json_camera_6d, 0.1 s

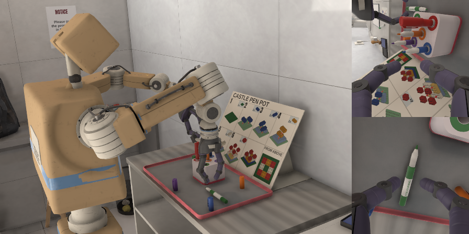R 121 206 1324, 7 96 28, 78 -23 59, 25, tips 0 -21 146, 0 21 147. L 90 54 1514, 43 68 -59, -30 73 61, 25, tips 0 21 146, 0 -20 147. Base. Camera 1439, -7 -96 -27
{"right": {"position": [0.121, 0.206, 1.324], "rotation": [-0.624, -0.176, 0.762, 0.779, -0.226, 0.585], "gripper": 0.025, "thumb": [0.000, -0.021, 0.146], "index": [0.000, 0.021, 0.147]}, "left": {"position": [0.090, 0.054, 1.514], "rotation": [-0.850, 0.090, -0.520, -0.299, 0.731, 0.614], "gripper": 0.025, "thumb": [0.000, 0.021, 0.146], "index": [0.000, -0.020, 0.147]}, "base": [0.000, 0.000, 0.000]}

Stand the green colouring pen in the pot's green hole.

{"right": {"position": [0.121, 0.205, 1.324], "rotation": [-0.624, -0.177, 0.761, 0.779, -0.226, 0.585], "gripper": 0.025, "thumb": [0.000, -0.021, 0.146], "index": [0.000, 0.020, 0.147]}, "left": {"position": [0.085, 0.054, 1.522], "rotation": [-0.904, 0.279, -0.325, -0.102, 0.596, 0.796], "gripper": 0.025, "thumb": [0.000, 0.021, 0.146], "index": [0.000, -0.020, 0.147]}, "base": [0.000, 0.000, 0.000]}
